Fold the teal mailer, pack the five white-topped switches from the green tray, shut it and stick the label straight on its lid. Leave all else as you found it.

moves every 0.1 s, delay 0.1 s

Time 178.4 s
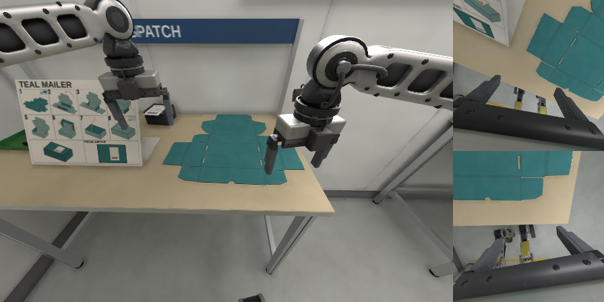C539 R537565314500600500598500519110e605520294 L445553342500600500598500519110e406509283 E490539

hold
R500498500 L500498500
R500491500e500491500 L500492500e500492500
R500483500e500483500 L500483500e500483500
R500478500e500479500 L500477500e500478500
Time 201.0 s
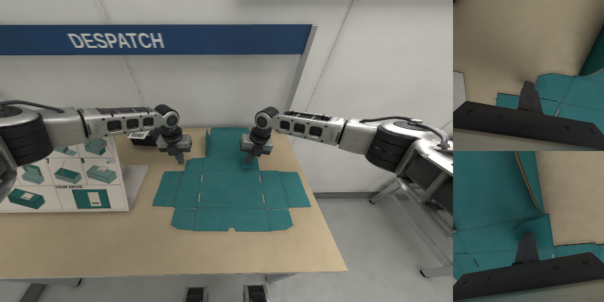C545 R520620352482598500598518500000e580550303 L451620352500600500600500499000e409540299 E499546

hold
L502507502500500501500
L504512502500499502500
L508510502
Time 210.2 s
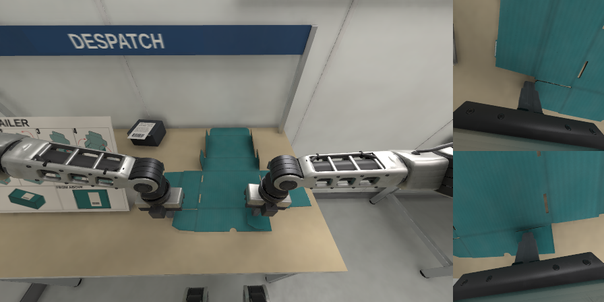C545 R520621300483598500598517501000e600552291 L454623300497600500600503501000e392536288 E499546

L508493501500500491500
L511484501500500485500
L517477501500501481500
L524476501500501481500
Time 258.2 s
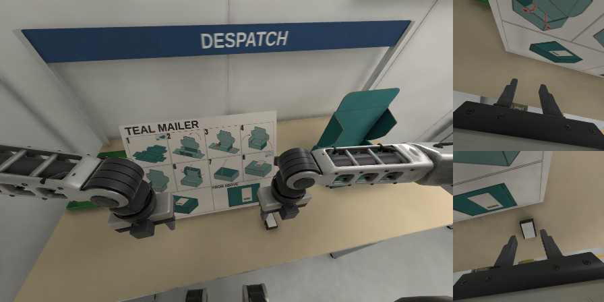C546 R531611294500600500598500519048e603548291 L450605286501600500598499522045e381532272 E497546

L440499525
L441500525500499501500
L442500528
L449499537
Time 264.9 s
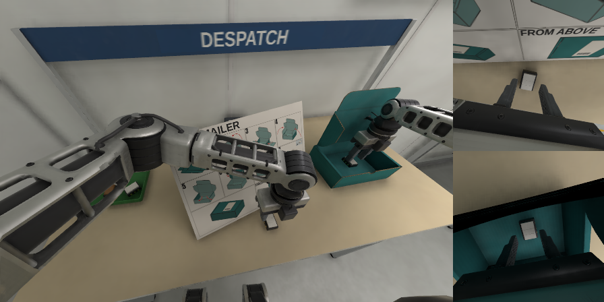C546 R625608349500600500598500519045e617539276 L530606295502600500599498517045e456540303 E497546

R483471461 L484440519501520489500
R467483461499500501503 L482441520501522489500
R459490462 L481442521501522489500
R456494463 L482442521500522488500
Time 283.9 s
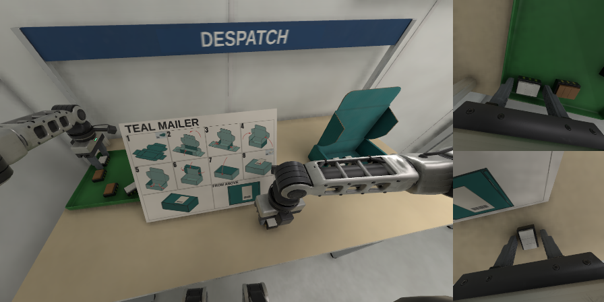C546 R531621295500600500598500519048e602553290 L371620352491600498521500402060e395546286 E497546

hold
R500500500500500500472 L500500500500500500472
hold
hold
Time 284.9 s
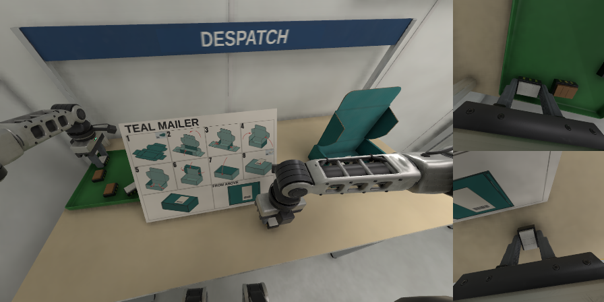C546 R532613296500600500598500519033e605547289 L372612351491600498521500402045e389539281 E497546

R528477523 L524475471e471482467
R534486529 L530484467
R540488535 L536485460
R546489540e516485479 L541484454
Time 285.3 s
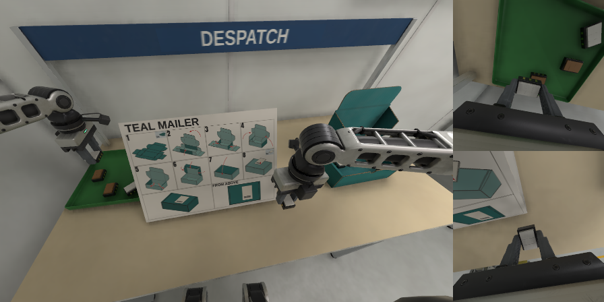C546 R545602306500600500598500519033e614539281 L384600338491600498521500402045e378532266 E497546

R550490542 L543484451
R551490542 L544485451
R553491538 L544485451
R556493532 L544485451
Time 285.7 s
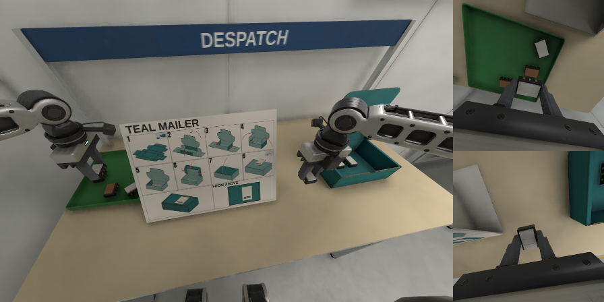C546 R567598325499600500598501519033e619536274 L403594317491600499521501402045e372531254 E497546

R560497524 L545486451499501500500
R563500516 L547487454
R564501512 L552492460
R565502512 L558497469e514497535
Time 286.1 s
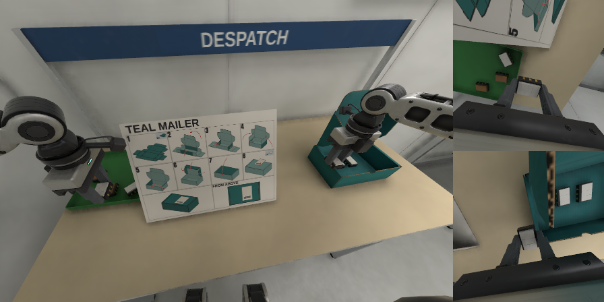C546 R594597335499600500598501519033e622535268 L423589296491600499520501402045e372530254 E497546

R565502512 L562504482e524499555
R564503511500500499500 L565509493e537502566
R559512511 L567513499
R551523510e492505516 L567514503
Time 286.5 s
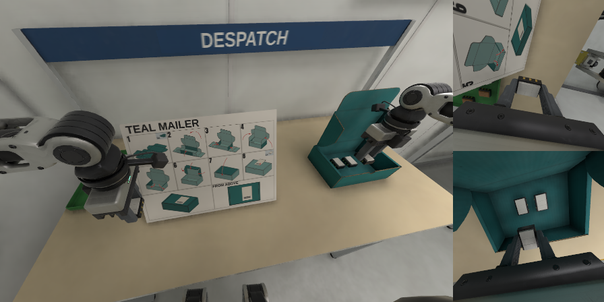C546 R622598340499600500598501519033e621536269 L450591290490600498520500402045e388531281 E497546

R532537506 L567514504
R512545503 L567514504
R502541500 L568514504e567510532
R500529500 L568514503500501499500
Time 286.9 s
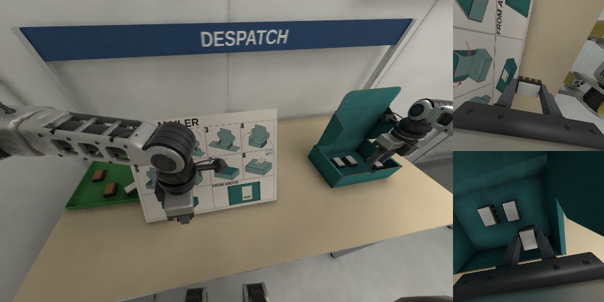C546 R634614342500600500598500519033e617541275 L479597291490599498520500402045e417536300 E497546

R499515500 L567513503
R499505500500500500512 L567514503
L567514504
L566516504
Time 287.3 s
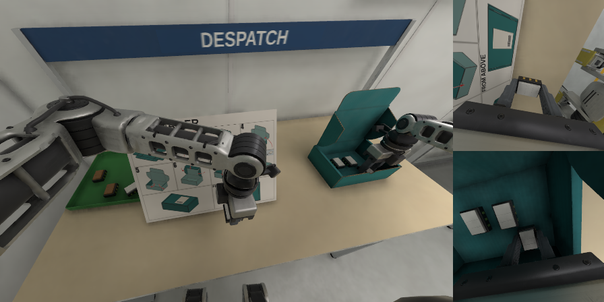C546 R634620342500600500598500519045e616543276 L509603293490599497519499402045e446542304 E497546

L557525503
L545535502
L526535502e526515489
L509529501
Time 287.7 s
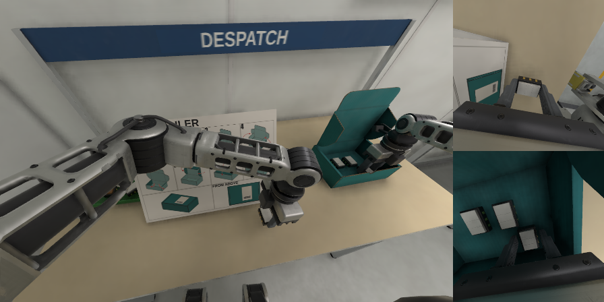C546 R634620342500600500598500519045e616543276 L530615294490599497519499402045e465549299 E497546

L501516500
L500505500501500499512
hold
hold
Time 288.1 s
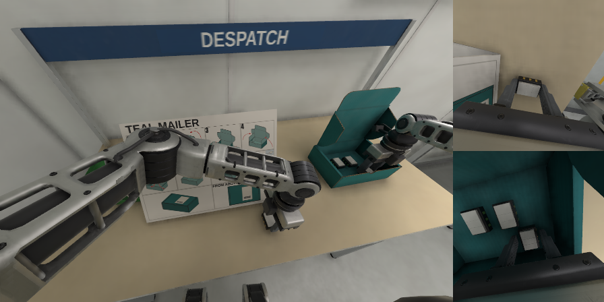C546 R634620342500600500598500519045e616543276 L531621295491600499519500402057e466551298 E497546

hold
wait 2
R499473500 L496473500
R496447499 L488448499
R484445493 L466454498501496499500
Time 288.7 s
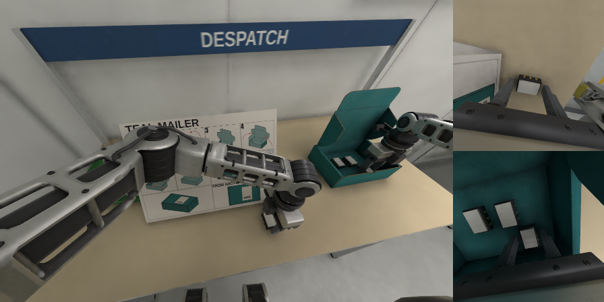C546 R633612342500600500598500519045e619538272 L530613294492600499519500402057e462545301 E497546

R469460486 L446473497501492497500e441485513
R455479480 L436483498501491497500e431487508
R446494475 L434487497501492497500
R443501472 L434489497501492497500
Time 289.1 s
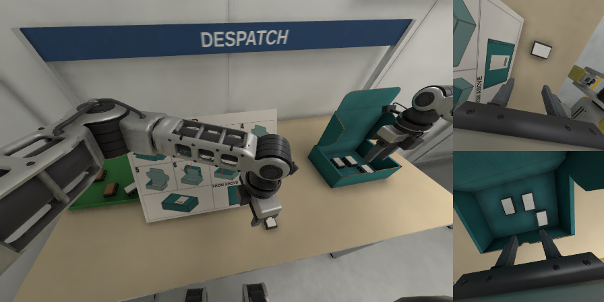C546 R618598335501600500598499519045e624534262 L507601293496600500530502405057e434539304 E497546

R441502472 L433489497501491498500
R441502472e502497495 L432489497501491498500
R441502472e500497500 L433489496501492497500
R441502473 L433490496501492497500
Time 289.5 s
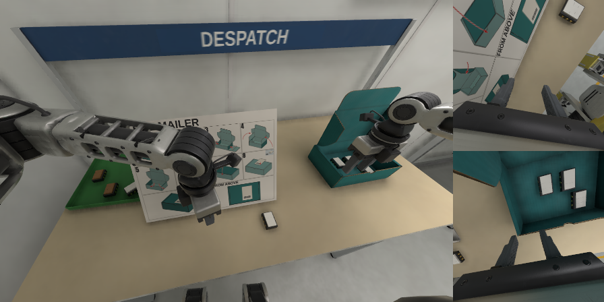C546 R593599323501600500598499519045e625533259 L477596292501600502542502409057e401536292 E497546

R441504472 L433490497502491498500
R441504473 L434489497502491498500
R441505474 L434490498501492497500
R442506474e484509533 L433495502501492497500
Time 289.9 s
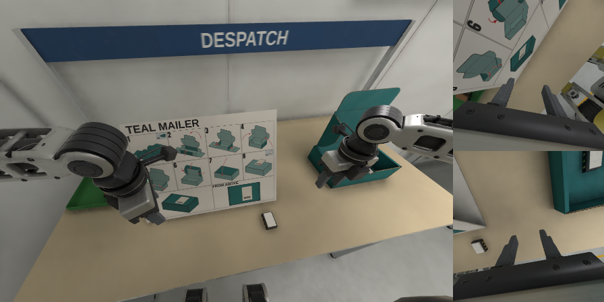C546 R567600311500600500598500519045e622537267 L448591291505600506553502415057e374533260 E497546

R442507474500500500503e479510539 L435501509501491498500
R442507475e471513544 L446511525501491498500
R445509476 L458522540502491497491
R458518482 L469528550502491497500
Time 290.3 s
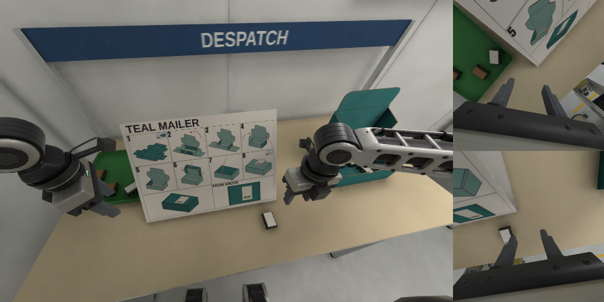C546 R541603299501600501598499519048e609542286 L423594299509599509564501423057e369532241 E497546

R474524488 L478530552502492498500
R488516495 L488532541502494499500
R497506499 L495532527501497499500e507506524
R500500500500500501500 L499521513e504504513
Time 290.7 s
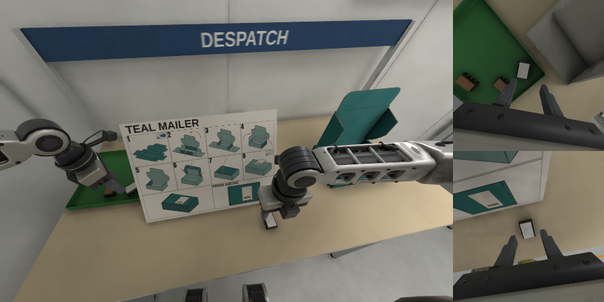C546 R531610295501600500598499519048e602548291 L414607317512599512572500430048e371536252 E497546

R501500500 L501507505501499500500e501503503
Le500501500
hold
L501500500
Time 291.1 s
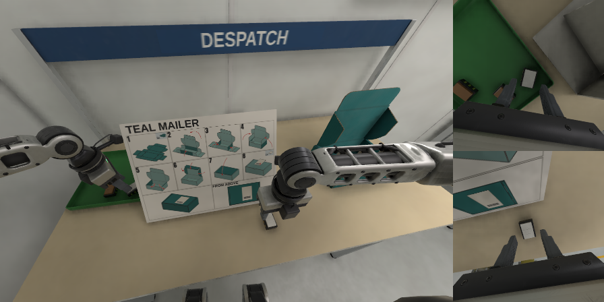C546 R531611295500600500598500519048e603548291 L413611320512598512573500431048e372537253 E497546

hold
hold
R499514500 L503512502500501500500
R498527500 L505523503
R498526500 L504523502
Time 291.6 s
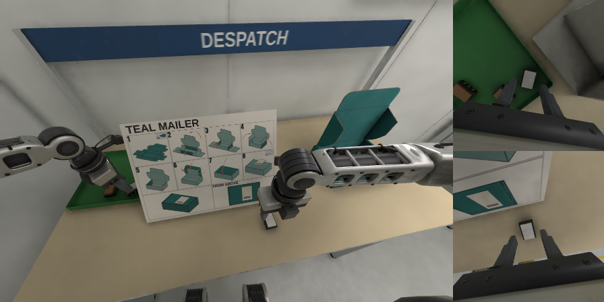C546 R531615295500600500598500519048e602551290 L414614320512598512572500430048e373538255 E497546

R500517500 L502516502
R501508499 L501508501
R500503499 L500503500
hold
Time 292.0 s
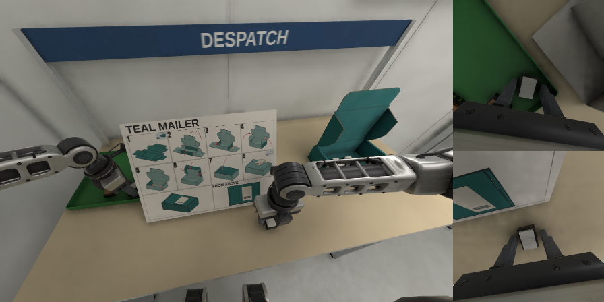C546 R531621295500600500598500519048e602553290 L415620321512599512572500430048e373540257 E497546

L500500500
R500499500500500500472 L500499500500500500472
hold
hold
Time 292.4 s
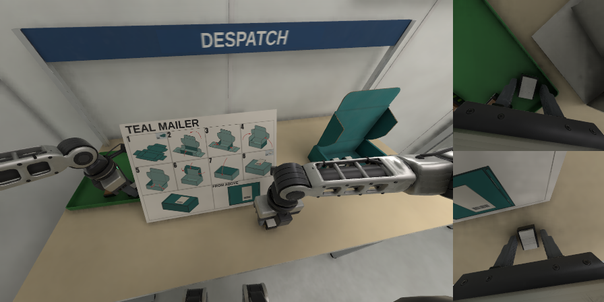C546 R531621294500600500598500519033e602553290 L415620321512599512572500430033e373540256 E497546

hold
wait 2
R504473504 L500473497
R510448509e512471499 L500446490500499500500
R526455521e522467488 L500442474500494500500
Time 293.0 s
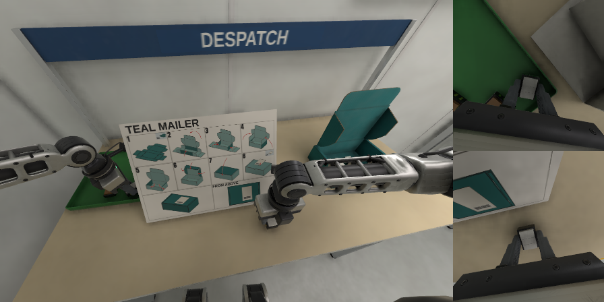C546 R532613296500600500598500519033e604547289 L415612320512598513572500431033e372536252 E497546

R541474534 L503452460500489500500
R548484540 L515459456499487500500
R550488542 L528465459499486500500
R551489543 L544479471499486500500
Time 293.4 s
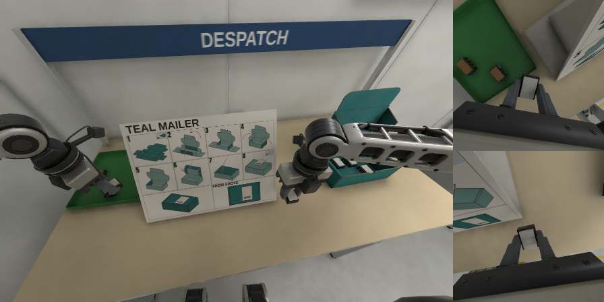C546 R550601311500600500598500519033e615538279 L420591303510598515582500443033e369532239 E497546

R551490542 L558493483499487500500e509499546
R553492539 L565504492499488500500e518500567
R556494533 L565510496500487500500
R561497523 L564513497500487499500
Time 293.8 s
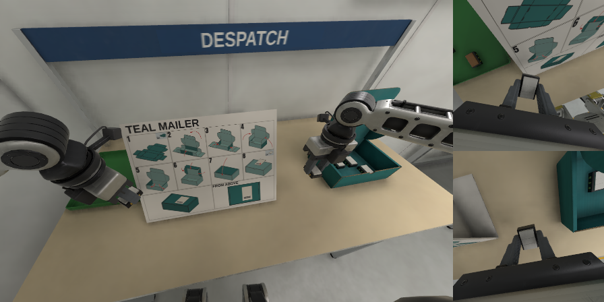C546 R573597329500600500598501519033e619536272 L445589297506599516592501461033e377532266 E497546

R564500516 L564513498500487499500
R565502512 L565513498500487499500
R564504511 L565514498500487499500e570513552
R560511510e501499498 L564514498500487499500e572514540
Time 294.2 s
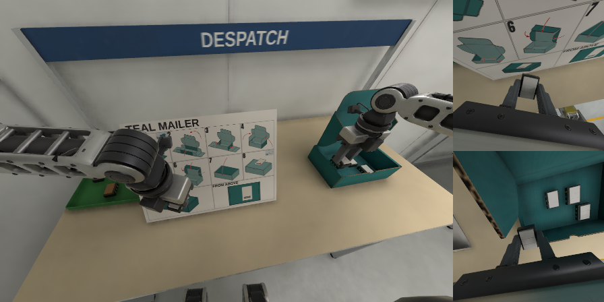C546 R601597336499600500598501519033e622535267 L474595296503599517598500480033e404539294 E497546

R552521509e498501505 L564514498500488499500e572518528
R532536506 L564514498500488499500e573517518
R512547502 L564514498500488500500e571515510
R502542500 L564514498500488499500e568514502
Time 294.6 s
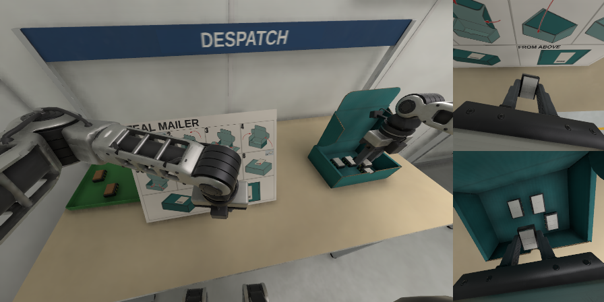C546 R620610339500600500598500519033e620538270 L502602295499599517600501499033e436546303 E497546

R499530500 L562515499501488499500e564513495
R499515500 L554525499501489499500e554514490
R500505500500500500512 L542534499500492499500
L523534500500496499500
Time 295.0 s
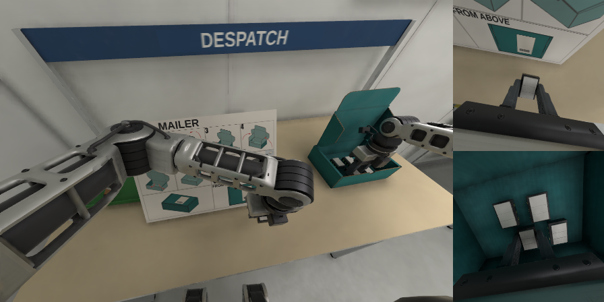C546 R620620339500600500598500519033e619541271 L528611294496598517599501517033e461553299 E497546

R499500500 L507528501
L500516501
L499506501500500500512
hold
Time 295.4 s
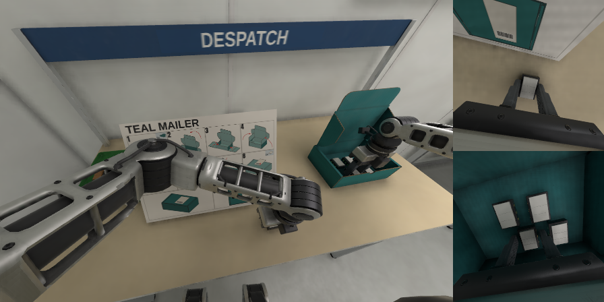C546 R620621339500600500598500519045e619541271 L532621294497598517598500519033e463557297 E497546

hold
hold
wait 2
R499473500 L496472500
R495447499 L490447500
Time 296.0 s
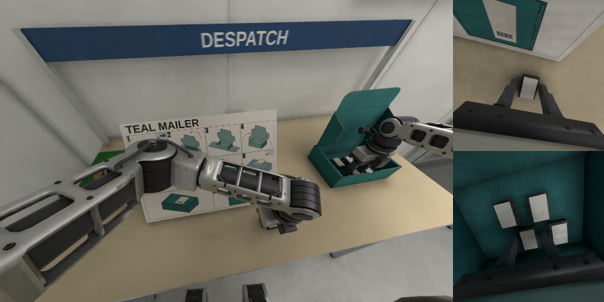C546 R620619339500600500598500519045e620539270 L531620294496599517598501519045e462555298 E497546

R483446492 L472447499498501499500e472475514
R470460485 L454459498496502499503
R456479479 L444467499496503500500
R446494474 L441471498496503500500
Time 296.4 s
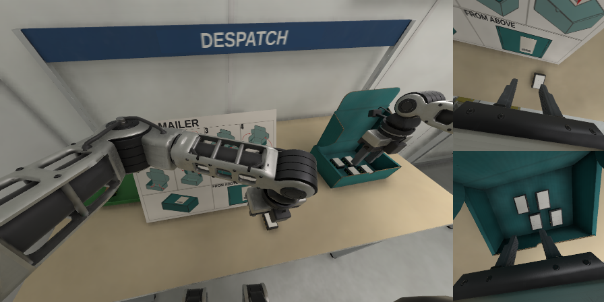C546 R610599335500600501598500519045e623534263 L517599294498599514599499517048e444546303 E497546

R443502471 L440472498496503500500
R442502471 L440472499496502501500e439481493
R442502471 L440472499496502501500e437469487
R442504470 L441472498496503500500e435473478
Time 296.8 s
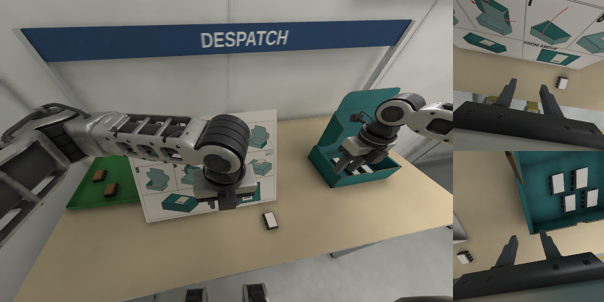C546 R585598322501600501598499519045e624534262 L490586293499600509599500513048e417537300 E497546

R442505470 L440472497496503500500e439482470
R441506471e489507525 L440473498496503500500e442486462
R442506472 L440472498495503500500
R443506472 L444473498496502500500
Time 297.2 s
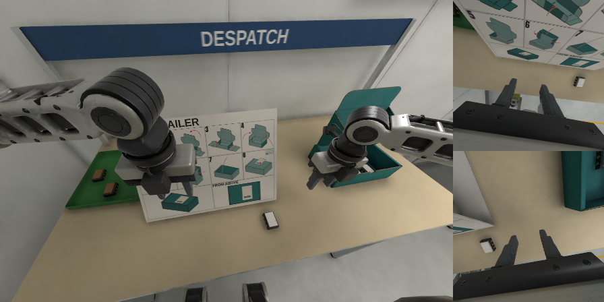C546 R560600309500600500598500519045e619537273 L464573292500600503600499508048e390531283 E497546

R443508470 L465485498497502501500
R446509473500500500503 L489495499499501501500
R460518480
R474524487
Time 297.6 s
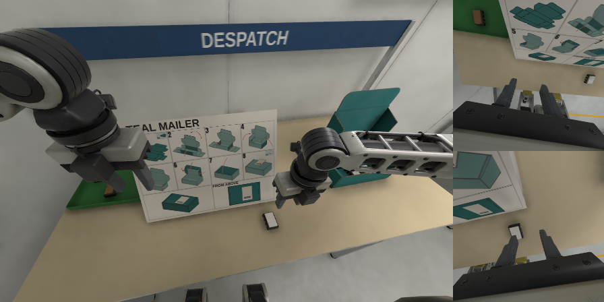C546 R536605297501600501598499519048e605545289 L452568292500600500600500506048e384530276 E497546

R488517493
hold
hold
R500500500
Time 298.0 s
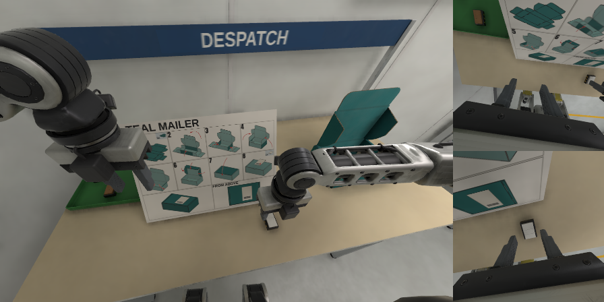C546 R531611295501600500598499519048e603548291 L452568292500600500600500506048e384530276 E497546

hold
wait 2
R501514500e501503499
R501528499e500509498
R501526499
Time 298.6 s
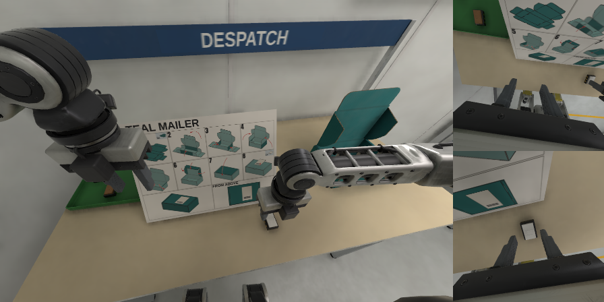C546 R531615294501600500598499519048e602550290 L452568292500600500600500506048e384530276 E497546

R500517500
R500508500
hold
hold
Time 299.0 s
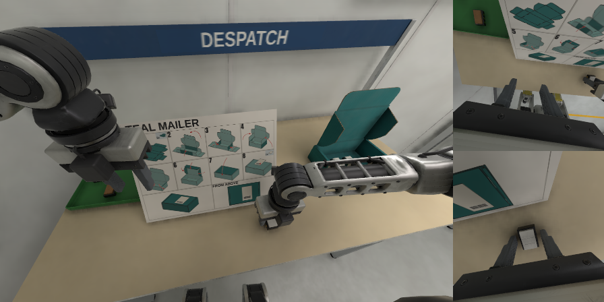C546 R531621294501600500598499519048e602552290 L452568292500600500600500506048e384529276 E497546

R500500499500500501472
hold
R500500500
hold
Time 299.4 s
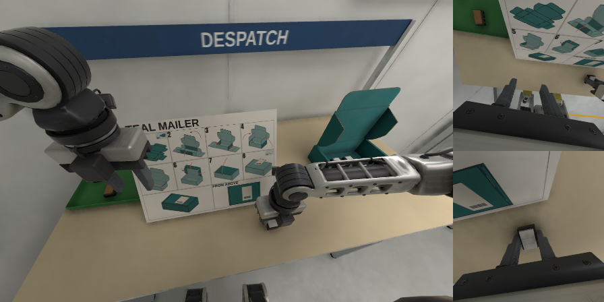C546 R531621294500600500598500519033e602552289 L452568292500600500600500506048e384529276 E497546

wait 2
R504472504
R510448509
R525455521
R540473535499500499500
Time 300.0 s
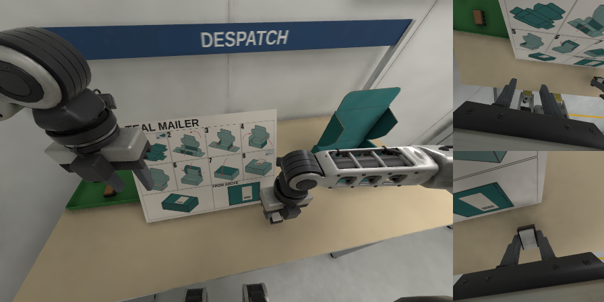C546 R535607297499600501598500519033e608544287 L452568292500600500600500506048e384529276 E497546

R548484542
R550488543
R550489543
R550489543e509490487
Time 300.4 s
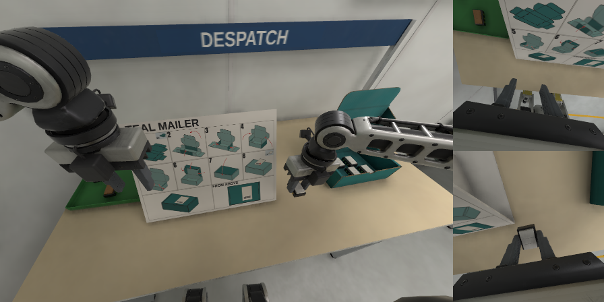C546 R556600316500600499598500519033e617538276 L452568292500600500600500506048e384529276 E497546

R553492538e508490488
R556494532
R561498523
R563502516
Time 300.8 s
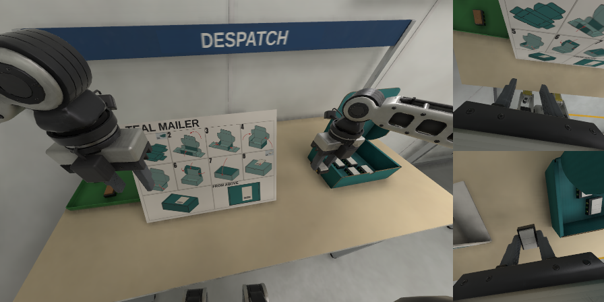C546 R580597332500600499598500519033e620535271 L452568292500600500600500506048e384530276 E497546

R560512511
R552523508
R533537505
R513546502
